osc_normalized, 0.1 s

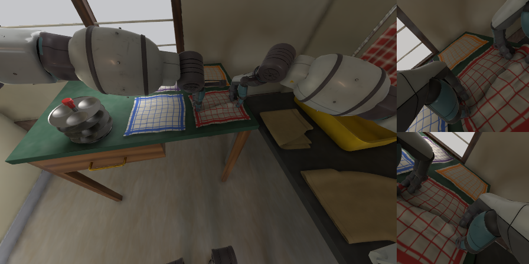R 716 -298 821, -1 0 -100, 100 9 -1, 31, tips 21 38 154, 30 85 155, 6 93 155. L 726 -111 821, 1 -1 -100, -98 19 -1, 10, tips 21 -36 153, 30 -69 155, 6 -66 155. Base. Head -12 52. Camera 248 -15 1231, 61 -12 -78, -20 -98 0

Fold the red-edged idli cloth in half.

[0.000, 0.000, 0.000, 0.000, 0.000, 0.000, 0.75, -0.001, 0.013, 0.000, 0.000, 0.000, 0.000, 0.000, 0.000, 0.000, 0.001, -0.004, -0.003, 0.000, 0.000, 0.000, 0.99, 0.005, -0.053, -0.012, 0.001, 0.033, -0.011, 0.006, -0.011, -0.006, 0.000, 0.000, 0.000, 0.000, 0.000]
